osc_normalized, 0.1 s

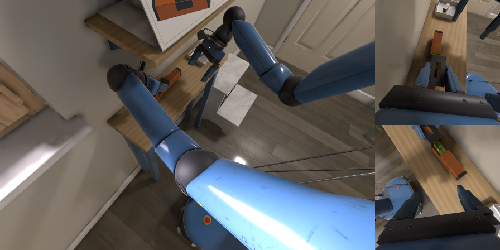R 553 -201 875, 17 47 -86, 94 -33 0, 94. L 613 -35 870, 8 -69 -72, -99 -12 1, 36. Base. Camera 275 276 1394, 24 -42 -88, -76 -64 10

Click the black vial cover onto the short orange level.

[0.000, 0.000, 0.000, 0.000, 0.000, 0.000, -1.00, 0.023, -0.053, 0.001, 0.000, 0.000, 0.000, 0.43, 0.000, 0.000, 0.000]
